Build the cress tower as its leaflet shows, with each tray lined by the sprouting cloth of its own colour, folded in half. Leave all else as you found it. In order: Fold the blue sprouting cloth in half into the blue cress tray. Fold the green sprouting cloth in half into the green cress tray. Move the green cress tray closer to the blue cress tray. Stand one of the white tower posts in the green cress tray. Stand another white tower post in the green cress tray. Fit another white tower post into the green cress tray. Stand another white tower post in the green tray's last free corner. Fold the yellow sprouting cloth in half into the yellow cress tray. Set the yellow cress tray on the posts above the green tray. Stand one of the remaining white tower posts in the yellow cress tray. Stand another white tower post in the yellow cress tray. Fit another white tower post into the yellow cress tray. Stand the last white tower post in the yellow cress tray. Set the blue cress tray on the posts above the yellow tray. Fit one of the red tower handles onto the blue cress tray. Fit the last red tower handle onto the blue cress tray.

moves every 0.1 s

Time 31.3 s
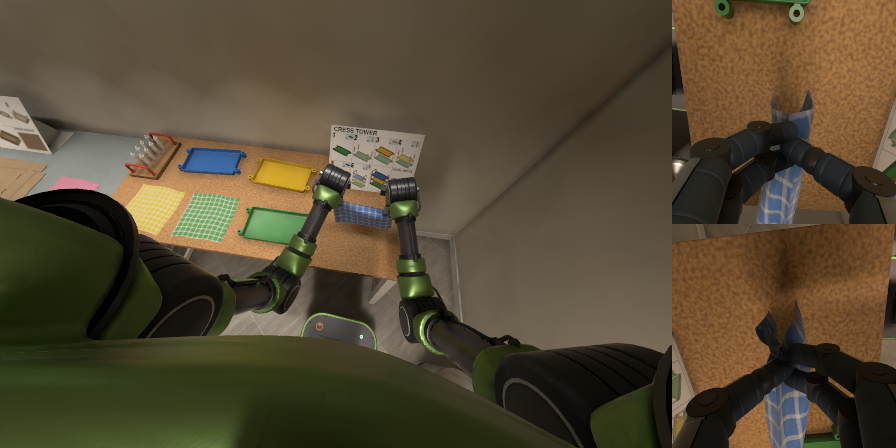C563 R548690363500600500482500402000t500498643i512511643m488506646e552653262 L501689372500600499518501598000t500506640i512502641m488505644e458654281

R511491513500503500500 L512489518
R511492512 L511490516501503500500
R510493512500502500500 L510491515
R509494509500502500500 L508492513501502500500
R507495508 L507493510
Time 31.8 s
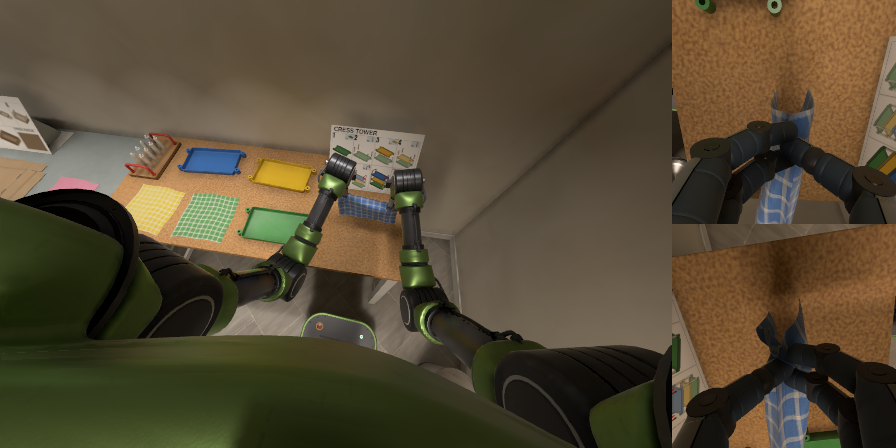C563 R552688368500600499479499402000t500498643i512511643m488506646e552651267 L505685379500600500521500598000t500506640i512502641m488505644e462652288

R505495506 L505494508500501500500
R504496504501501499500 L504496506500501500500
L502497503
L501498501
R500499499500500500500
